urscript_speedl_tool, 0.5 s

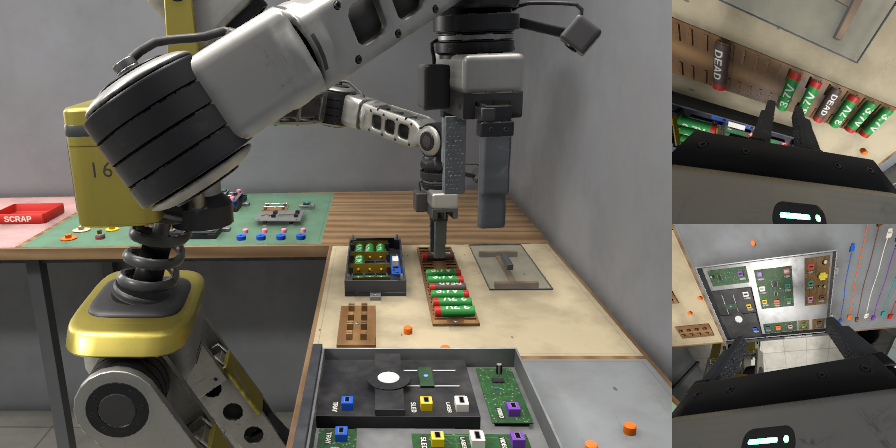R 114 133 548, 0 100 0, 7 0 -100, 110. L 181 383 1152, 0 100 0, 7 0 -100, 25. Base. Camera 449, -1 27 96, 100 3 0

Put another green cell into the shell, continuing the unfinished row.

speedl(in_tool([0.000, 0.000, 0.000, 0.00, 0.00, 0.00]), a=5) # right
rq_move(0) # right
speedl(in_tool([0.016, 0.009, 0.026, 0.00, 0.00, 0.16]), a=5) # left
rq_move(197) # left
set_base([0.000, 0.000, 0.000])
